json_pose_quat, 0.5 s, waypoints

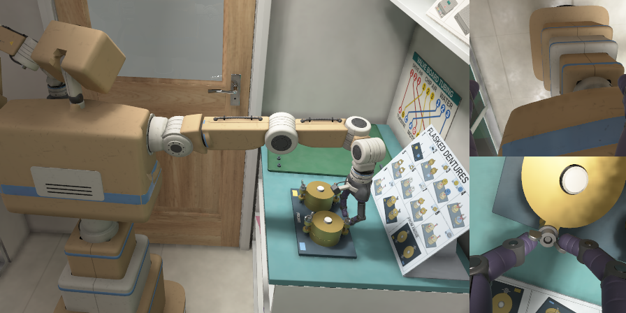R -49 -795 98, 0 1 -100, 93 38 0, 19, tips 0 -18 146, 0 18 147. L 185 129 172, 0 0 -100, 0 -100 0, 126, tips 0 75 146, 0 -74 147. Base. Camera -926 -483 895, 82 3 -57, 7 -100 4
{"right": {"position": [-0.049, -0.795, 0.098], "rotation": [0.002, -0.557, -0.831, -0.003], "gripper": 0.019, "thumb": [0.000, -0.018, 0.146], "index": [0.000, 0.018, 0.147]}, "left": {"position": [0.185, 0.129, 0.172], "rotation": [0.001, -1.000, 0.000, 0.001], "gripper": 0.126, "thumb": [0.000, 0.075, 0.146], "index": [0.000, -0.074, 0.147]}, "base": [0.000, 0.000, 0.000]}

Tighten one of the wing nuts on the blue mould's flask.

{"right": {"position": [-0.049, -0.794, 0.098], "rotation": [0.000, -0.618, -0.786, 0.000], "gripper": 0.004, "thumb": [0.000, -0.012, 0.144], "index": [0.000, 0.008, 0.144]}}
